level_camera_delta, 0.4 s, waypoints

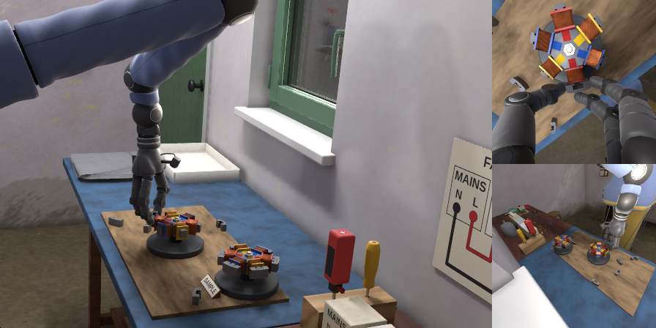R -202 591 1546, 9 100 -4, -40 0 -92, 26, tips 0 -25 175, 15 36 178, -15 11 173. Base. Camera 690, 2 27 96, 100 -8 0

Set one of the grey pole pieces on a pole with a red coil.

R498471500500493500533t500485502i500508500m500526504 B500500500
